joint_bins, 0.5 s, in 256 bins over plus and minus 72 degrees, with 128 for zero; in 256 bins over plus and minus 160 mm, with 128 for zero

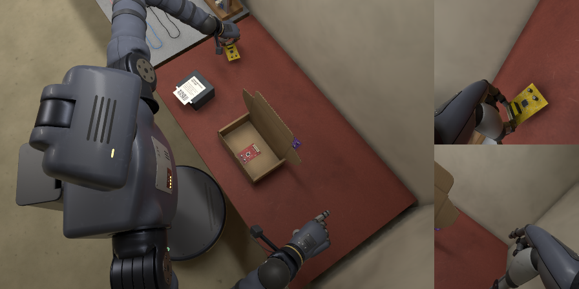R joints 4 35 -7 131 39 -60 4, 494 -185 244, 37 20 -91, 80 42 42, 72, tips 15 -12 123, 15 105 124, 6 44 75, -10 40 66, -21 39 60. L joints 28 90 -76 91 21 -20 67, 386 623 54, -6 25 -97, -98 -17 2, 16, tips 15 -25 124, 15 -68 125, 7 -44 67, -10 -41 59, -21 -40 53. Torso joints 773. Base. Camera 251 -186 1115, 1 31 -95, 99 -15 -4

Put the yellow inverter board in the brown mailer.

128 128 128 128 128 129 128 191 128 128 128 128 128 128 128 128 128 128 128 128 128 128 128 133 143 131 157 186 121 59 3 128 128 128 128 129 128 128 128 126 128 128 127 127 127 126 130 128 128 128
